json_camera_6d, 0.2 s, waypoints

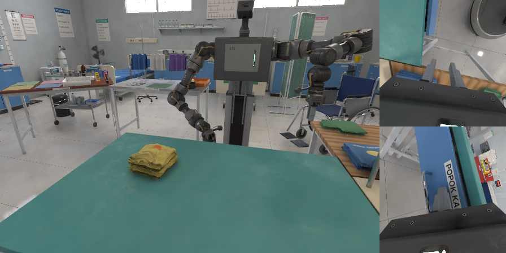R 157 136 1179, 36 65 -66, -12 -68 -73, 0. L 597 -44 1049, -2 95 31, 27 -29 92, 33. Base. Camera 1277, 0 -93 -37
{"right": {"position": [0.157, 0.136, 1.179], "rotation": [0.924, -0.343, 0.167, -0.118, -0.675, -0.728], "gripper": 0.000}, "left": {"position": [0.597, -0.044, 1.049], "rotation": [-0.962, -0.103, 0.254, 0.273, -0.293, 0.916], "gripper": 0.033}, "base": [0.000, 0.000, 0.000]}

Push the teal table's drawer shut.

{"right": {"position": [0.152, 0.142, 1.165], "rotation": [0.929, -0.335, 0.158, -0.121, -0.678, -0.725], "gripper": 0.000}, "left": {"position": [0.597, -0.043, 1.048], "rotation": [-0.962, -0.103, 0.254, 0.273, -0.296, 0.915], "gripper": 0.033}, "base": [0.000, 0.000, 0.000]}
